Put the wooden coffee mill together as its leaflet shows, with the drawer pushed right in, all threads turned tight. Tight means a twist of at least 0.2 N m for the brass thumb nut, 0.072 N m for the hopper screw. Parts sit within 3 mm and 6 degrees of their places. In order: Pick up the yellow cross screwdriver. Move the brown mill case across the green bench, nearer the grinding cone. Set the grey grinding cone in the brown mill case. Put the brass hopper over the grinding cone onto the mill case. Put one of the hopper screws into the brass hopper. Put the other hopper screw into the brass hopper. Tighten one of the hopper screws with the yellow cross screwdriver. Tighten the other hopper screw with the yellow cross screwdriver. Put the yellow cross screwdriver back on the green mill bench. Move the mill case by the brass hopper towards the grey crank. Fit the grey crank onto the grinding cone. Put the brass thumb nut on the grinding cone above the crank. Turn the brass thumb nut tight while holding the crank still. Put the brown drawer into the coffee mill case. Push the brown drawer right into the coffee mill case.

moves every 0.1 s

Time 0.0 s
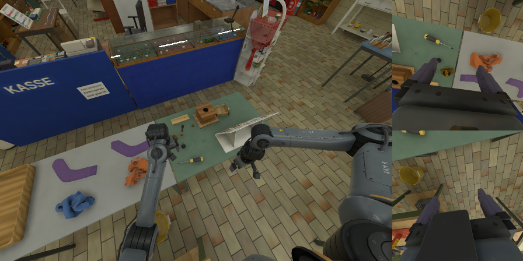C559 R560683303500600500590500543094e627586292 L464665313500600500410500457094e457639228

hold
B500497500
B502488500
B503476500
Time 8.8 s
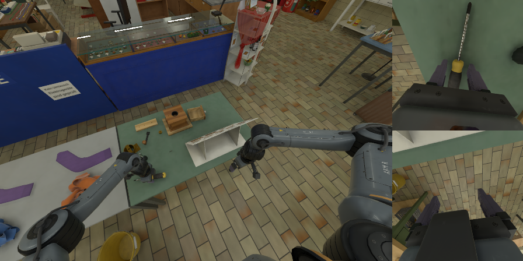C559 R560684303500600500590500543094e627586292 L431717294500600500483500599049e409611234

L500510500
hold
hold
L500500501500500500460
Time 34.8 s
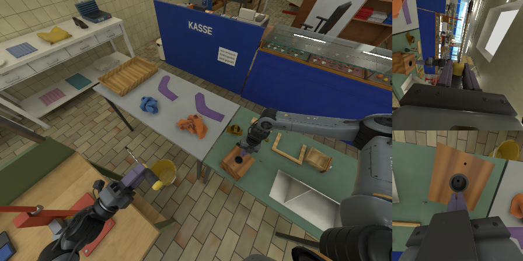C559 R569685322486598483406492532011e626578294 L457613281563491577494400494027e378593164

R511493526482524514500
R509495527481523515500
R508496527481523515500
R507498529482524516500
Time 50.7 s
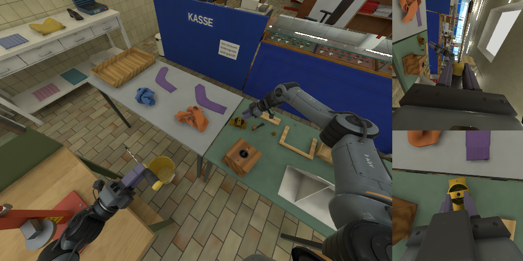C559 R576673383452586516532500595030e615588301 L457613281563491577494400493027e378594164

R499500500498500494540
R498499500496499488540
R496498501495499487540
R497499500496500487540
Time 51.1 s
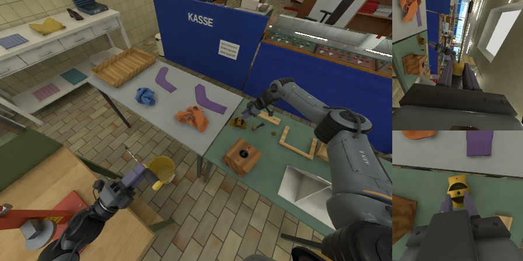C559 R575672383464593511531500595030e609586305 L457613281563491577494400493027e378594164

R499499499497500490540
R500500499497500493540
R500500500499500496537
hold
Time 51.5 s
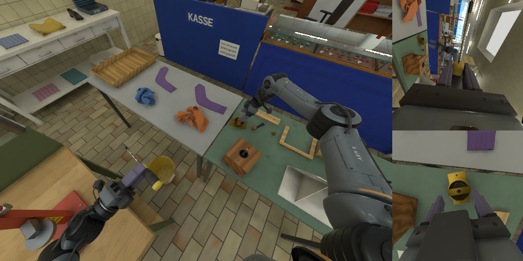C559 R575672383475596508531500595070e604584307 L457613281563491577494400494027e378594164

R500500500
hold
hold
hold
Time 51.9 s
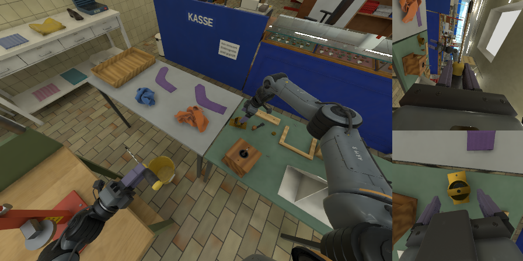C559 R575672383475597508531500595090e604584307 L457613281563491577494400494027e378594164

hold
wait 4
R500512501499500500500
R499524501
R497528501
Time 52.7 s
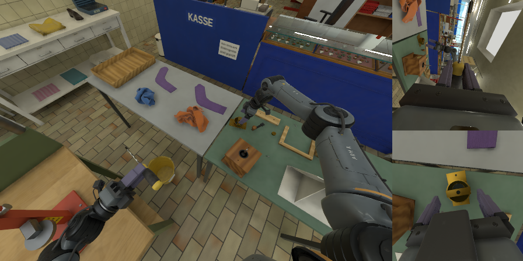C559 R575676383475597508531500595090e601587308 L457613281563491577494400493027e378594164

R498526501
R499521501
R499516501
R498513501
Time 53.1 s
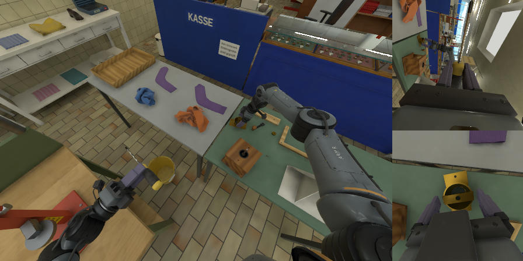C559 R574686383475597507531500595090e595592309 L457613281563491577494400494027e378594164

R499510501
R500505501
R500502500
hold
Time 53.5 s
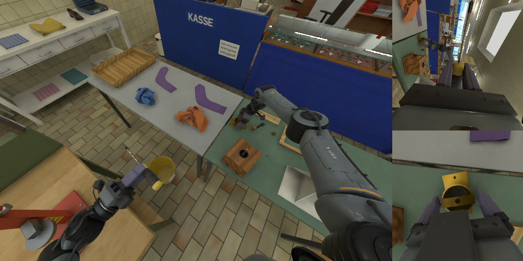C559 R574690384475597508531500595090e592594310 L457613281563491577494400494027e378594164

R500500500500500500460
R500499500500500500460
R500499500500500500460
R500500500
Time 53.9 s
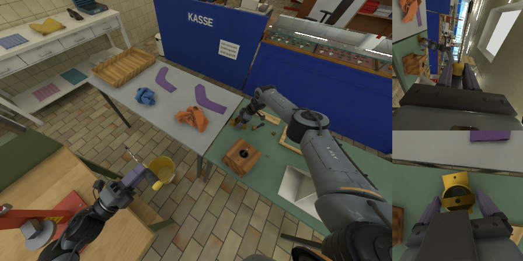C559 R574690384475597508531500595080e592594310 L457613281563491577494400494027e378594164

R500500500500500500460
R499500500500500500460
R500500500500500500490
R500500500500500500490
R500500500500500500490
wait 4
R500486500
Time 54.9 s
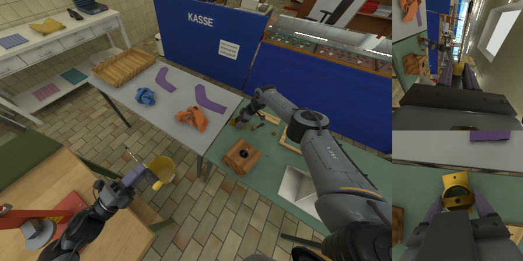C559 R574690384475597508531500595074e592594310 L457613281563491577494400494027e378594164

R499472500
R499462498500498500500
R498458489500494501500
R494459474501487502500
